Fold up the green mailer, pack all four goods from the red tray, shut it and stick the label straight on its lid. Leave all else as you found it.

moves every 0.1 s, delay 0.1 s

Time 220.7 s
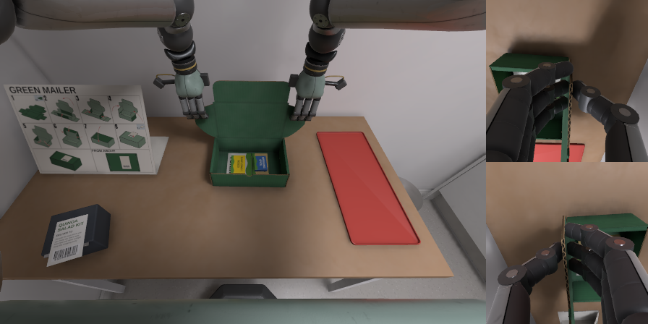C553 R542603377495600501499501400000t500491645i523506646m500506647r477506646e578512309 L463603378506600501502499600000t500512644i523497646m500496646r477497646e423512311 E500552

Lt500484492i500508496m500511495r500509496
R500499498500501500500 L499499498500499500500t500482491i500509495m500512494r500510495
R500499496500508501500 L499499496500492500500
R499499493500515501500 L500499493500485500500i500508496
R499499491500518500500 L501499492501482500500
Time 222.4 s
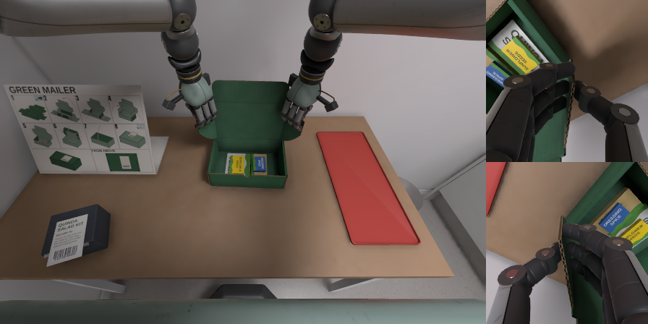C553 R537603368497600505419500441000t500491645i523504646m500506647r477508646e585514308 L467602369503600505422499562000t500512644i523499645m500497646r477496646e417513311 E500552

R491499495500519500500e492499503 L509499495500481500500e508500503
R490499496500518500500e490495501 L510499496500481499500t500484492i500504498m500510495r500511495e511496501
R488499496501519500500e489498503 L511498496500481499500t500483492i500505498m500511495r500511495
R487499497501519500500 L511499496500481500500t500484493i500505498m500510495r500509496
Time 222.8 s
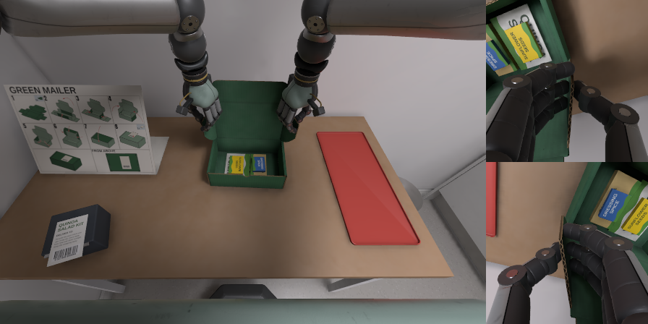C553 R534603367498600505406500467000t500490645i523504646m500505647r477507646e582513308 L471603368502600505407500537000t500512644i523498645m500497646r477498646e419513311 E500552

R488500497501517500500 L511500497501483500500t500482492i500507497m500511495
R491502494505513500500 L508502494506488499500t500481491i500508496
R493504489511508500500 L505504488512493499500m500512494
R495507483516503500500 L502507483516497499500i500508496r500504498
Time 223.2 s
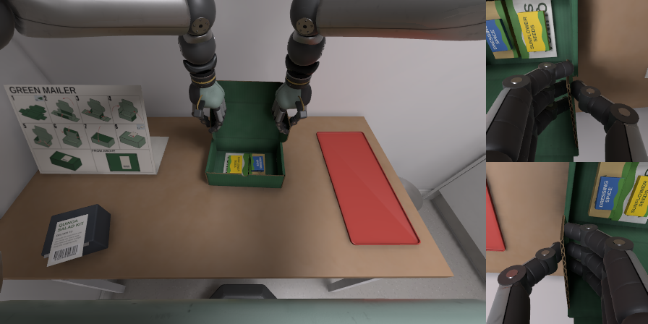C553 R530604365500599511401501489000t500490645i523505646m500505646r477506646e584514308 L474604366501599511401499515000t500512645i523498645m500496646r477501645e417514311 E500552

R497509482518500500500 L501509481518500499500
R498511482519499500500 L501510482519501500500
R498513483520499500500 L501511483520501500500
R499515483520499500500e506504499 L501512484519501499500e496503499
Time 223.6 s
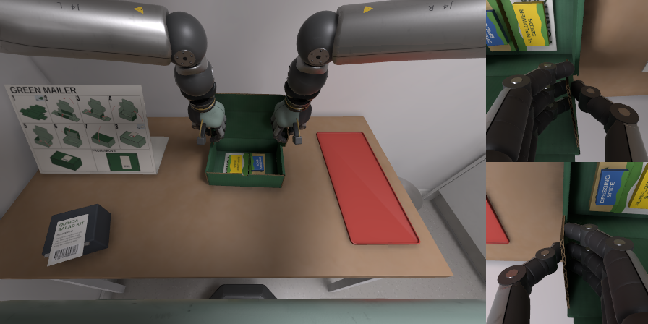C553 R529607359501593537400504492000t500490645i523505646m500505646r477506646e592516305 L474608360501593537401496513000t500512645i523498645m500496646r477501645e409515309 E500552

R499516484519499500500 L500513484519501499500
R499517484519499499500 L500515485520501500500
R500519485519499499500 L501516487519500500500
R501524485518499499500i500489495r500492496 L501519487518501500500i500504498m500514493
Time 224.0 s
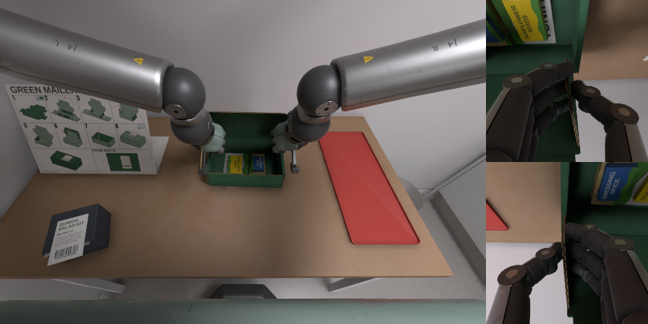C553 R529613354501579561400507494000t500490645i523506646m500505646r477505645e590518308 L474614354502579562401493512000t500511645i523501643m500496646r477501645e413518312 E500552

R502521488519499498500i500486494r500494497e460517521 L500517490519501501500i500501500m500515492e540514516
R501519491516498498500e449512520 L500515491516501501500t500488494i500497502m500513494r500501500e550510513
R501516493513498498500e442508516 L500512493513501501500e556506509
R501514493512498498500e426505511 L500510495511500501500t500486493i500499500m500514493r500503499e561507506
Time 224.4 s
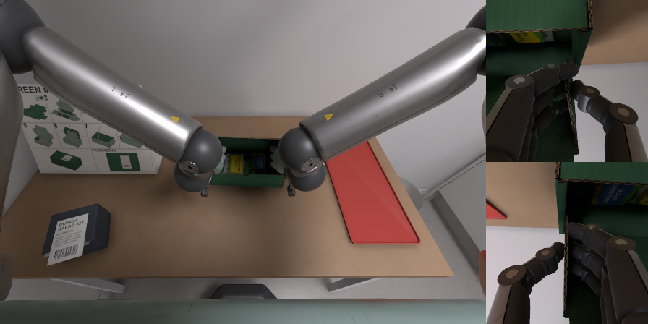C553 R529620350501561579401509495000t500491644i523508647m500506646r477504645e569522316 L474621350503561579401490511000t500511644i523501644m500495647r477500645e433522317 E500552

R501510495508499498500e435504505 L501507496508500500500t500487494e548507502
R500504498504499498500i500484493r500496499e467503501 Lt500485493r500504498
Lt500487494r500502499
Lt500488494i500499501m500513493
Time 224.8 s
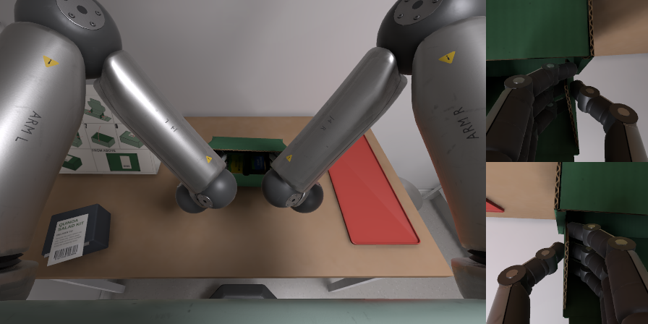C553 R529623349501553585401510495000t500491644i523508647m500506646r477504645e552523317 L474623350503553585401489511000t500511644i523501644m500495647r477500645e446524318 E500552

hold
Li500498501
Lt500492496i500499500m500510495r500501499
Lt500498499m500503499r500501500
Lt500501500m500499500r500499500
Ri500483492
Lt500501500i500498500r500499500
Lm500499500r500499500
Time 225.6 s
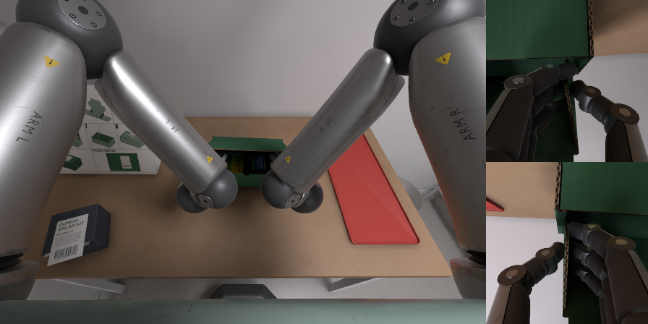C553 R529623349501553585401510495000t500491644i523508647m500505646r477504645e552523317 L474623350503553585401489510002t500513645i523500644m500493647r477499645e446524318 E500552

Lt500503500i500495501m500497500r500496500
Lt500507500i500486502m500490500r500490501
Lt500510500i500481502m500486499r500484501
Lt500511500i500477501m500487499r500484501
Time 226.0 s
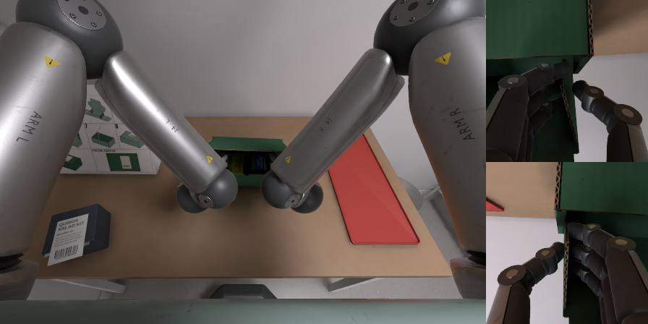C553 R529623349501553585401510495000t500491644i523508647m500506646r477504645e552523317 L474623350503553585401489510016t500518645i523490645m500485647r477490646e446524318 E500552

Li500478501m500493500
Lt500504500i500482500r500494500
Lt500501500i500498501r500497500
Lt500499500i500506501
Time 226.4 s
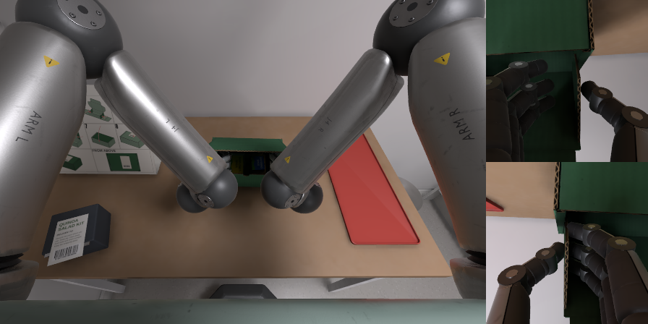C553 R529623349501553585401510495000t500491644i523508647m500506646r477504645e552523317 L474623350503553585401489510030t500525645i523469646m500478647r477479646e446524318 E500552

Li500508501
Li500506500
L500497496
L500488487498500500500e510482492
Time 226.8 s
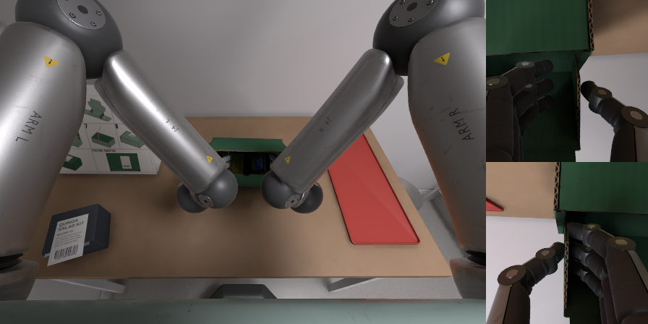C553 R529623349501553585401510495000t500491644i523508647m500506646r477504645e552523317 L474623349503553585401489510029t500524645i523477647m500478647r477478647e446523317 E500552

R501501498t500519490i500482491m500488495r500497498 L500480479497500501500t500502500i500498500m500498500r500497500e519466485
L498477477496500502500t500506500i500494500m500494500r500494500e515462481
L494480480495501503500t500509500i500491500m500491500r500491500e492468485
L486485488493506506500t500509500i500491500m500491500r500491500e450475492
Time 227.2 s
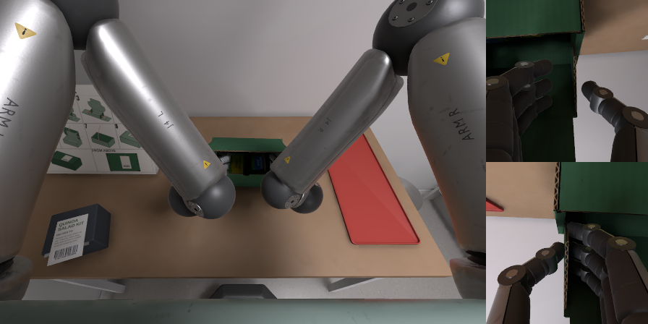C553 R529623349501553585401510495000t500491644i523508647m500506647r477504645e552523317 L473614341502558581402487512038t500529645i523473647m500473647r477473647e450509311 E500552

L479489496492511508500e413483492
L476491500492513508500i500497500e394493485
L477491501492514508500m500499500e392506476
L478490501492515509500e398518468
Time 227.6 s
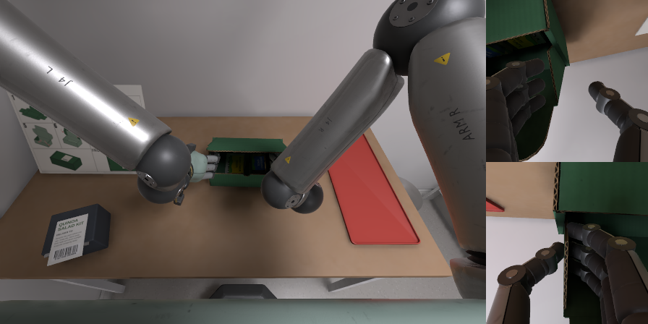C553 R529623349501553585401510495000t500490644i523508647m500505647r477504645e552523317 L464610340508568573408478531050t500534645i523467647m500467647r477467647e411505304 E500552

L479491501492515510500e413526466
L480490502492515509500e432528465
L482489503492514509500t500502500i500498500m500498500r500498500e451521469
Rr500498499 L486486505492514510500t500506500i500494500m500495500r500495500e471510477
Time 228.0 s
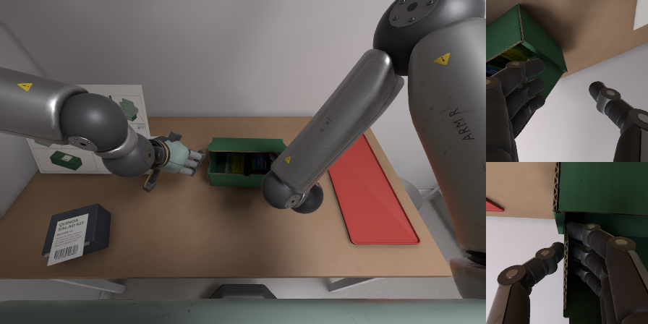C553 R529623349501553585401511495000t500490644i523508647m500505647r477504645e553523317 L456606341514578562420472553050t500535645i523467647m500467647r477467647e381514290 E500552

L491483506493515510500t500509500i500491500m500491500r500491500e486498483
L498479508494515510500t500511500i500489500m500489500r500489500e498490490
L503476510495515510500e506486497
L506474512495515510500e512483501
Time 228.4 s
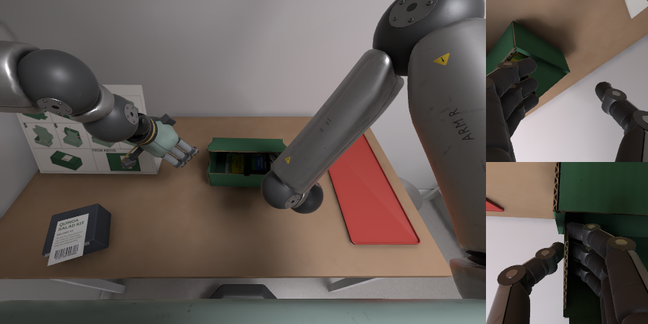C553 R529623349501553585401511495000t500490644i523508647m500505647r477504645e552523317 L454598345514585551439467572070t500545645i523456647m500456647r477456647e378511285 E500552

R501500499499500499500 L508472514495515510500
R502498500497500498500 L509472513495515511500
R502495501495499498500 L512473512496514511500
R503493501494499499500 L518476511496514510500
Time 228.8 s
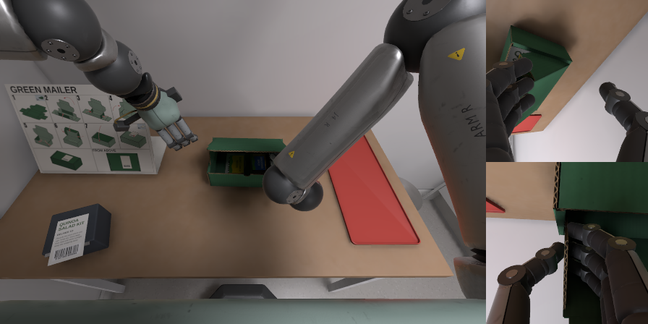C553 R530622349502556583401511494000t500490644i523508647m500505647r477504645e559520316 L457587350511590542462465586074t500547645i523455647m500455647r477455647e387503287 E500552

R502492500493499499500i500481490r500498500 L525480509496513509500
R501493500493499498500e535491492 L534487506496510507500
R500493500493498499500e534496492 L542493504497508506500
R501493501493499499500e533498492 L549497503497507505500
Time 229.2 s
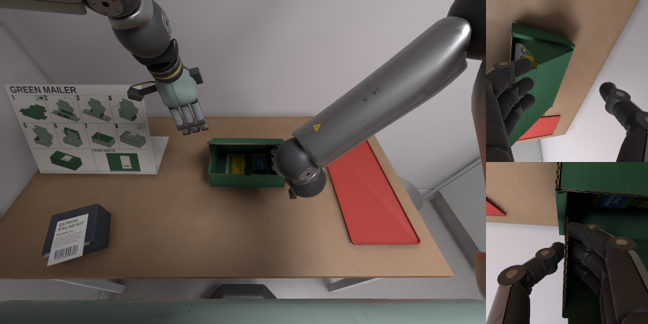C553 R530619350501564577401511492000t500490644i523508647m500505647r477504645e573516312 L471581354507594534481467593074t500547645i523455647m500455647r477455647e403496293 E500552

R501493501494499499500e527500493 L554498502497507505500
R501496500e516502496 L554499501497507505500
R500497499499499499500 L555499500497507504500
L554500500497507504500e559499509
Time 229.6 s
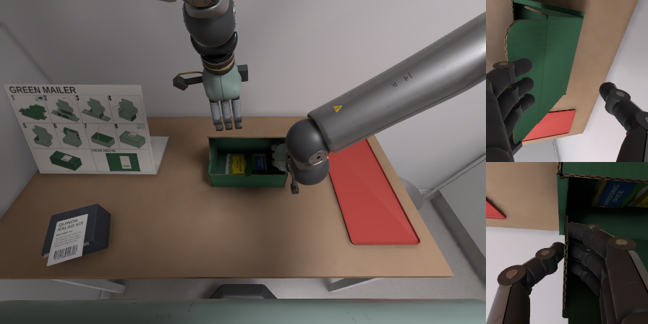C553 R530618351501568573401511491000t500490644i523508647m500506647r477504646e580515310 L494580354503596529493471596074t500547645i523455647m500455647r477455647e427493300 E500552

L550501501498507504500
L537507500499505503500
L522512500499503502500
L508509500
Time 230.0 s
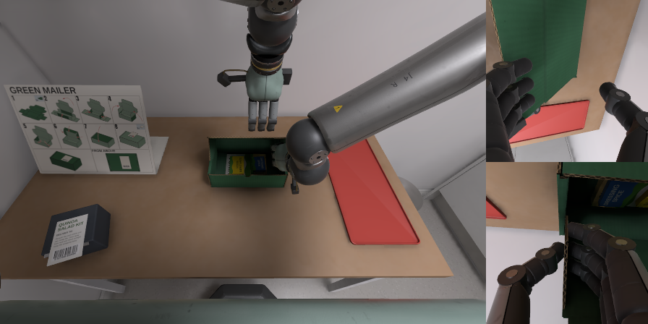C553 R530618351501568573401511491000t500490644i523508647m500506647r477504646e579515310 L511584355500597526502474597074t500547645i523455647m500455647r477455647e446495302 E500552

L500502499
hold
hold
hold
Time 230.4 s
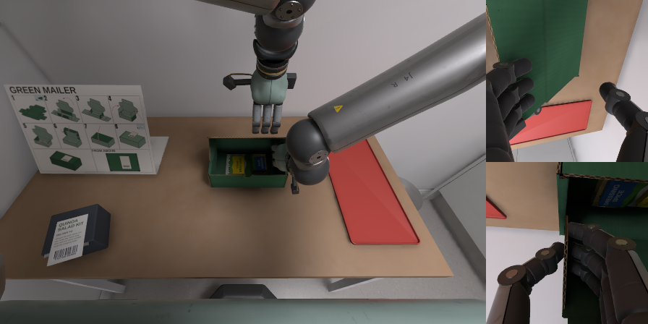C553 R530618351501568573401511491000t500490644i523508647m500506647r477504646e580515310 L511584355500597526502474597074t500547645i523455647m500455647r477455647e447496302 E500552

Ri500480489r500499499
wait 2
Rt500514494i500485493m500492496r500499500 L498499499
Rt500504498i500496498m500497499
Rt500499500i500501500m500501500r500501500
hold
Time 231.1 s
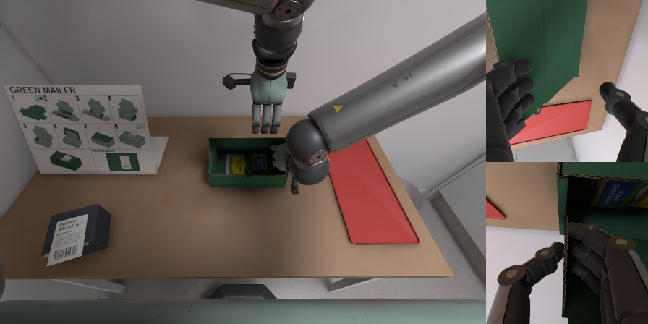C553 R530618350501568573401511490000t500489645i523510647m500507647r477505645e580515310 L511584355500597526502474597074t500547645i523455647m500455647r477455647e446496302 E500552

Rm500501500
Rt500500499i500501500m500501500r500502500
Rt500497499i500503499m500503499r500504500
Rt500492500i500508499m500509500r500509501
Rt500488500i500510499m500512500r500512501
Rt500489500i500510500m500512500r500513501
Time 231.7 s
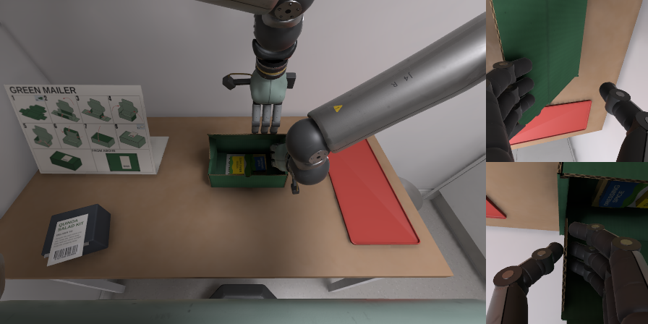C553 R530618350501568573401512490011t500484645i523514646m500512647r477511646e579515310 L511584355500597526502474597074t500547645i523455647m500455647r477455647e446496302 E500552

Rt500494500i500506500
hold
hold
hold
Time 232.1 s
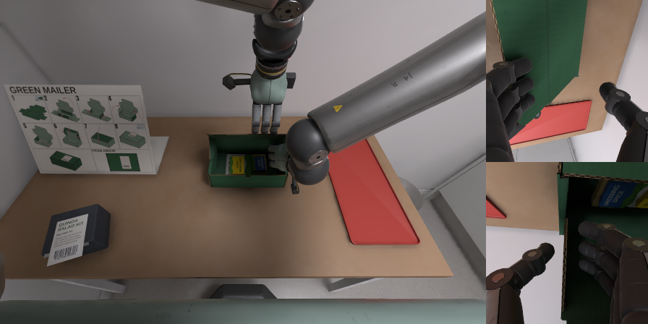C553 R530618350501568573401512490028t500476645i523522646m500522646r477522647e579515310 L511584355500597526502474597074t500547645i523455647m500455647r477455647e446496302 E500552

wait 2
R499497496
R498489487500502499500
R497482478499504499500t500498500i500502500m500502500r500503500
R499480476498505501500t500494500i500506500m500506500r500506500e484479493
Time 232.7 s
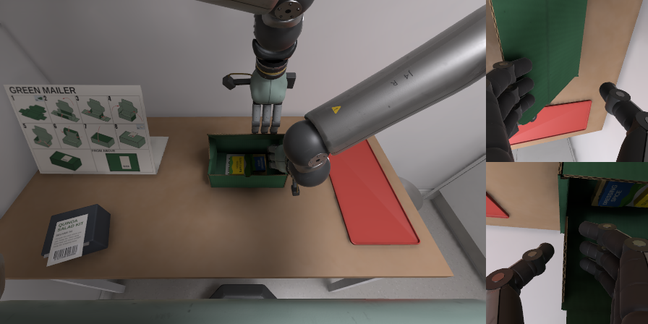C553 R529614346503569573401512493029t500476645i523522646m500522646r477522647e574511310 L511584355500597526502474597074t500547645i523455647m500455647r477455647e446496302 E500552

R505484480496506503500e498477487
R513493487493507507500 L500500499
R521500492490508511500
R524503495489508513500
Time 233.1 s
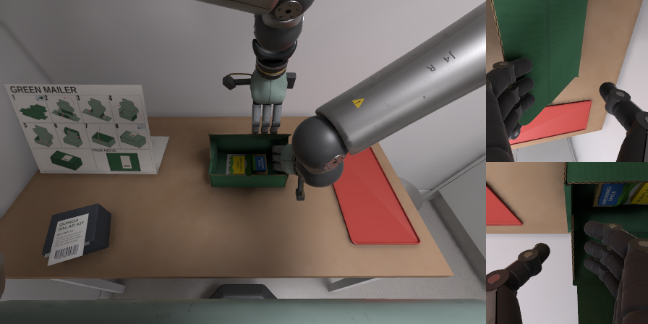C553 R535611340503576565400502502039t500471645i523528647m500528647r477528647e586506303 L511584355501597526502474597074t500547645i523455647m500455647r477455647e447496303 E500552

R523503496489508513500t500498500i500502500m500502500r500502500e569522475
R520503497489508512500t500495500i500505500m500505500r500506500e561527474
R517503498489508512500t500491500i500509500m500508500r500509500e554530473
R515503501489508512500t500489500i500511500m500511500r500511500e545530474
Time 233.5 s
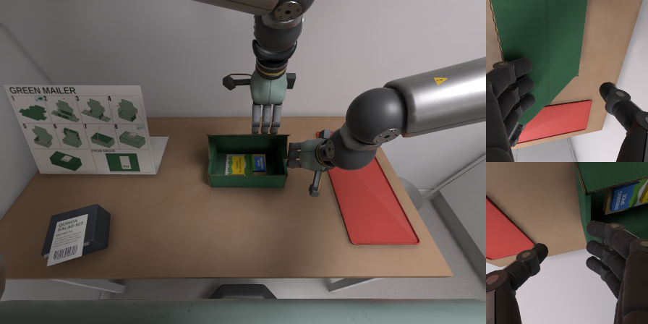C553 R543612339495585552402485515047t500467645i523532647m500532647r477532647e611516292 L511584355500597526502474597074t500547645i523455647m500455647r477455647e446496303 E500552

R514503503488508512500t500488500i500512500m500512500r500511500e536526476
R513503504488508512500t500488500i500512500m500512500r500512500e526519479 L499499499
R513503504489508512500t500487500i500511500m500512500r500512500
R513503504489508511500t500487500i500511500m500512500r500512500
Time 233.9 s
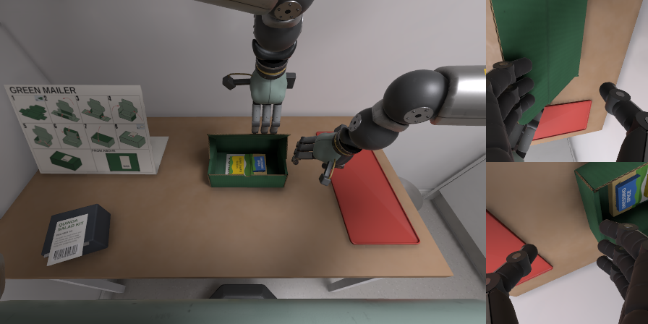C553 R549614340484591538409471530075t500453645i523546647m500546647r477546647e624525282 L511584355500597526502474597074t500547645i523455647m500455647r477455647e446496302 E500552

R512503504488508511500t500487500i500511500m500512500r500511500
R512503504488508512500t500487500i500512500m500511500r500511500
R513503504489508512500t500487500i500512500m500511500r500511500
R513504504489509512500t500488500i500512500m500511500r500512500
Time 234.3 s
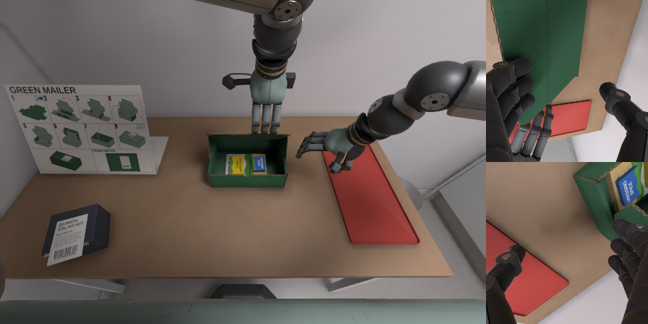C553 R555616342471593525420463547104t500439645i523561647m500560647r477560647e629531276 L511584355500597526502474597074t500547645i523455647m500455647r477455647e446496302 E500552

R511504504488509511500t500489500i500511500m500511500r500512500
R509504505488508511500t500491500i500509500m500509500r500509500
R507504505489508512500t500501500i500497500m500497500r500497500
R505504505489508511500t500501500i500497500m500497500r500497500
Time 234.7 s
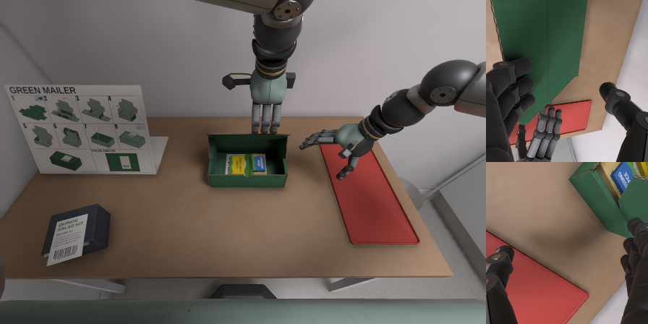C553 R559618344457589513434459563124t500429646i523571647m500571647r477571647e631535274 L511584355500597526502474597074t500547645i523455647m500455647r477455647e446496302 E500552

R504504505489507510500t500498499i500501499m500501499r500501499
R501501503493504506500t500493499i500507499m500507499r500507499
hold
hold
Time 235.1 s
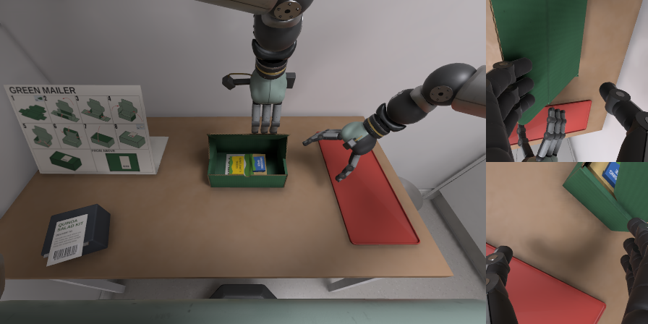C553 R560619346449586506442460571126t500425645i523574646m500574646r477574646e631537275 L511584355500597526502474597074t500547645i523455647m500455647r477455647e446496302 E500552

hold
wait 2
R499500499
R498500499
hold
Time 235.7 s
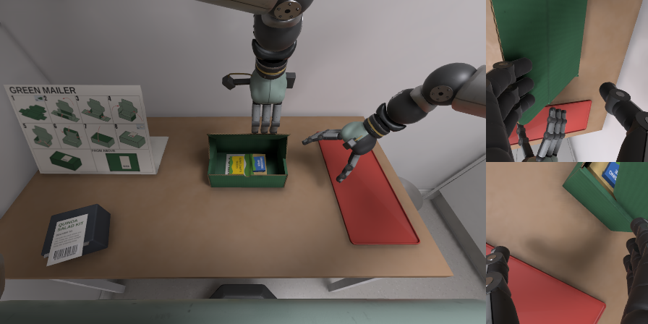C553 R560619346449586507442460571126t500424645i523575646m500574646r477575646e631537275 L511584355500597526502474597074t500547645i523455647m500455647r477455647e446496302 E500552

hold
R499499500499501501500
R500501502495503505500e496501506
R500504505490506509500
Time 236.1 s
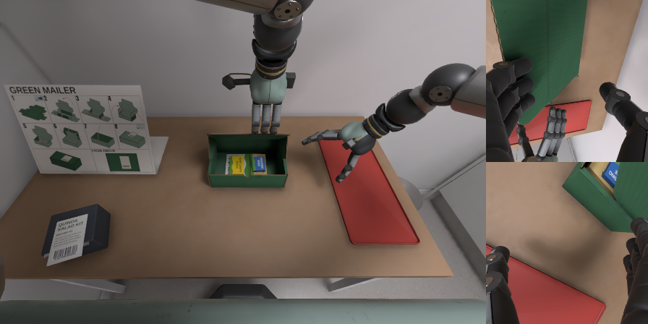C553 R560619346448585506443461572126t500424645i523575646m500574646r477575646e630537276 L511584355500597526502474597074t500547645i523455647m500455647r477455647e446496303 E500552

R499505507488508510500
R497505508488508510500
R495505508487508511500
R495505507487507511500
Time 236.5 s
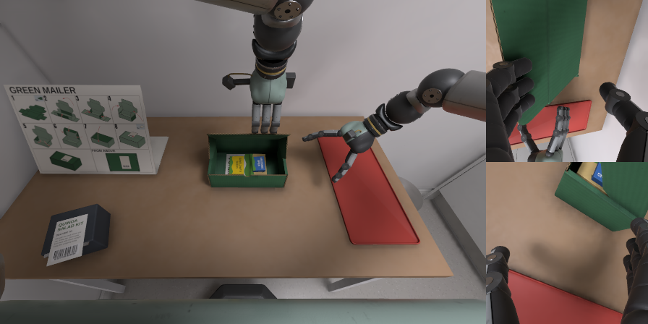C553 R559621349436577497458468585126t500424645i523575646m500574646r477575646e628541281 L511584355500597526502474597074t500547645i523455647m500455647r477455647e446496302 E500552

R495505507488507511500
R496505507488508511500
R495505507488508511500
R495505507488508511500
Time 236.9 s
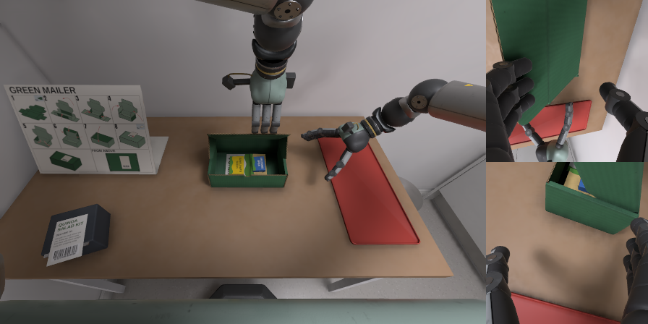C553 R557624353423564492472479594126t500424645i523575646m500574646r477575646e626547285 L511584355500597526502474597074t500547645i523455647m500455647r477455647e446496302 E500552

R495505507488508511500
R495505507487508511500
R494505507487508511500
R494505507488508511500
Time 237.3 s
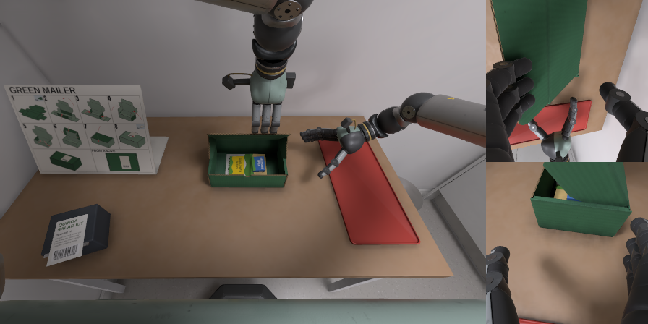C553 R555626356413548490486494599126t500424645i523575646m500574646r477575646e623556288 L511584355500597526502474597074t500547645i523455647m500455647r477455647e446496302 E500552

R494505506488508511500
R495505506487508511500
R495505507488508511500
R493506506488508511500
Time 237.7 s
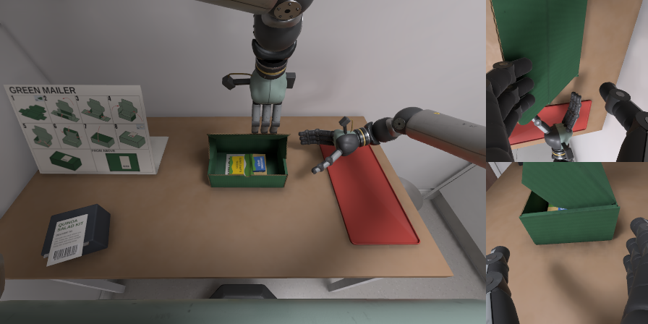C553 R553628360405531493497512599126t500424645i523575646m500574646r477575646e621566289 L511584355500597526502474597074t500547645i523455647m500455647r477455647e446496302 E500552

R490505505488507510500
R488503505490506508500
R483501504495504505500
R478501502
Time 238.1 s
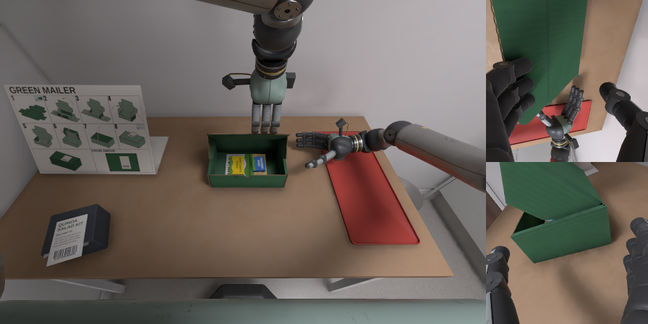C553 R549630363402518498503528596126t500424645i523575646m500574646r477575646e618576288 L511584355500597526502474597074t500547645i523455647m500455647r477455647e446496302 E500552

R475500502
R473499501
R474499500e495504503
R476499499501500500500t500501500i500498500m500499500r500498500
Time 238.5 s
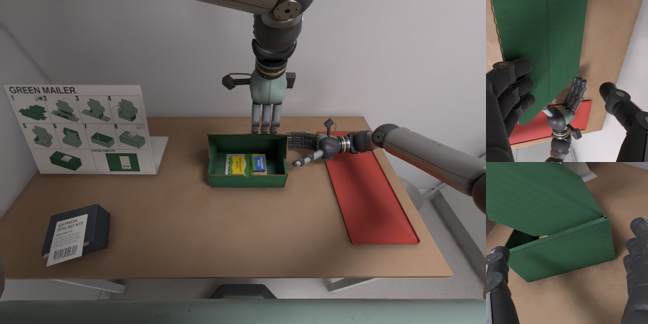C553 R538630364401517499504528596126t500424645i523575646m500574646r477575646e616578289 L511584355500597526502474597074t500547645i523455647m500455647r477455647e446496302 E500552

R480501497503500500500
R482502496505501500500
R489501497504501500500
hold
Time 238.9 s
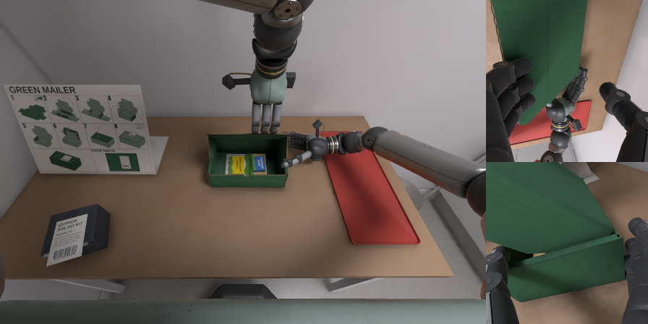C553 R530631363401517500504523597126t500425645i523573646m500573646r477574646e615580289 L511584355500597526502474597074t500547645i523455647m500455647r477455647e446496302 E500552

Rr500499501
hold
L499500497t500498500i500502500m500502500r500502500
R496499498500499500500r500498501 L498506491502500500500t500497500m500501500
R494499497500498500500 L496513483503499500500t500490500i500505500m500505500r500505500
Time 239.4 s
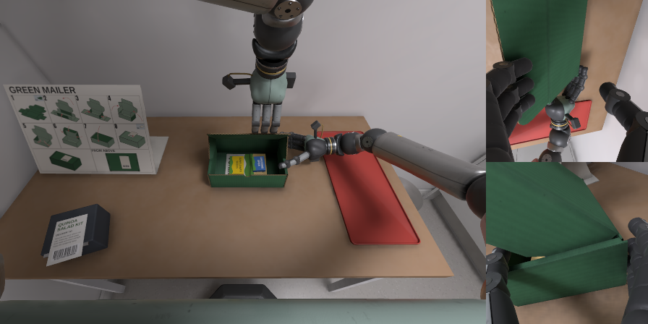C553 R530631363401517501504522597126t500425645i523573646m500573646r477575646e615580289 L511584355500597526502474596073t500546645i523455647m500456647r477456647e445496302 E500552

R495499498r500497501 L496517480503499499500t500483498i500508499m500508499r500508499
L496518480504499499500i500508499m500508499
Rr500497501 L497519482505499500500t500505500i500499500m500498500r500498500
L498521484507500500500t500507501i500499501m500499501r500499501
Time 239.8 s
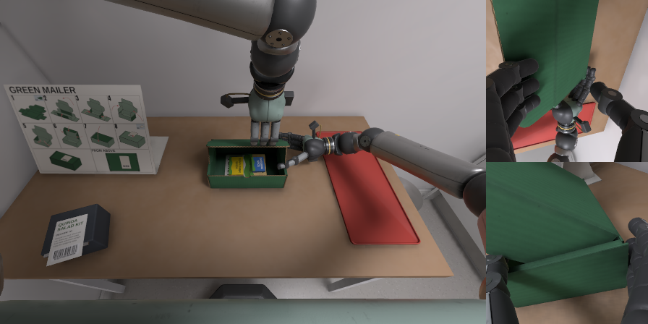C553 R529631363401517499503522597126t500425645i523573646m500573646r477573646e615581290 L510592347501595531500469595051t500532644i523463646m500463646r477463646e443497304 E500552

L499524486509500500500t500509501i500496501m500496501r500496501e509504503
Rt500501501 L499526489511500500500t500502500i500498501m500498501r500498501
R499497499r500497501 L499526494515500500500r500497501
Rt500502501 L499524498517500500500t500498500i500500501m500500501r500501501
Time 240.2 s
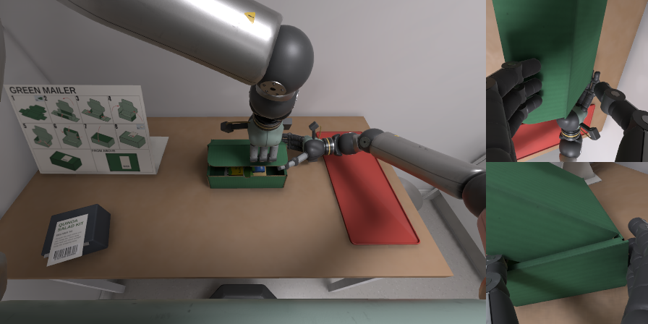C553 R529632363401517499503521598126t500424644i523573646m500573646r477573646e615581290 L510601343501589545500455590059t500540645i523464646m500464646r477463646e448499305 E500552

L499521502518500500500m500501500r500501500
Rt500502501 L499518506518500500500t500492500i500504500m500504500r500504500
L499514512518500500500t500485498i500508499m500507499r500508499
Rr500496502 L499510515516501500500t500478495i500512498m500512498r500512498
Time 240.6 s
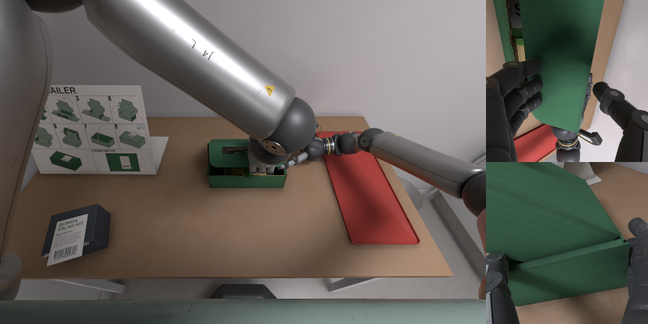C553 R529631363401516499502522598126t500425645i523573646m500573646r477574646e614581290 L509610345500576565500435576052t500536645i523466646m500467646r477465647e460504305 E500552

L499504511511500500500t500479494i500512498m500512498r500512498
Lt500485497m500510499r500510499
Rr500495502 Lt500493499i500506500m500506500r500506500
L499501500t500498501i500502501m500502501r500502501
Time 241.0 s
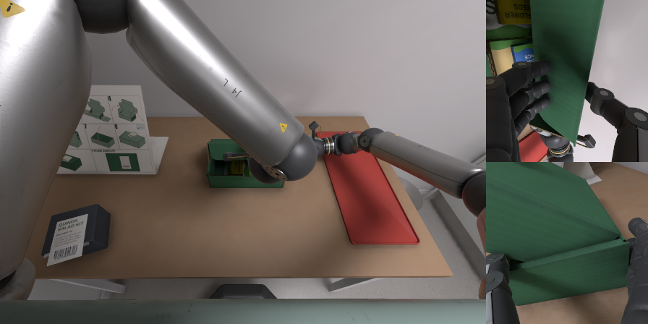C553 R529632363401516499503522598126t500425645i523573646m500573646r477575646e614581290 L509611349500567574500426567031t500524643i523476645m500476645r477475645e464506305 E500552

Lt500500501i500499501m500500501r500500501
R499499499499499499500r500494502 Lt500502501i500497501m500498500r500498500
R502499500499494499500 Lt500502500m500498500
R505499501499490500500t500501500r500494502 Lt500502500m500498500r500497500
